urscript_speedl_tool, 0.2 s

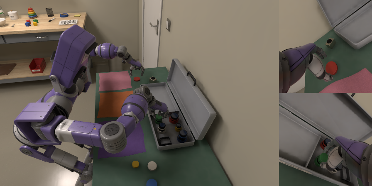R 116 754 691, 0 100 0, 100 0 8, 31, tips 15 23 124, 24 69 125, 6 68 125, -10 43 55. L -23 762 1149, -1 100 -1, -99 -1 -17, 68, tips 15 -5 125, 23 -88 125, 7 -88 125, -10 -40 66. Base. Camera 1613, 0 64 77, 100 0 0

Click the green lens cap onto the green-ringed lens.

speedl(in_tool([0.001, 0.001, 0.011, 0.00, 0.00, 0.00]), a=5) # right
rq_move(213) # right
set_thumb([0.004, 0.047, -0.026]) # right
set_index([0.000, -0.030, -0.013]) # right
set_middle([-0.001, -0.025, -0.012]) # right
set_ring([0.000, 0.000, 0.000]) # right
speedl(in_tool([0.000, 0.000, 0.000, 0.00, 0.00, 0.00]), a=5) # left
rq_move(75) # left
set_thumb([0.000, 0.000, 0.000]) # left
set_index([0.000, 0.000, 0.000]) # left
set_middle([0.000, 0.000, 0.000]) # left
set_ring([0.000, 0.000, 0.000]) # left
set_base([0.000, 0.000, 0.00])
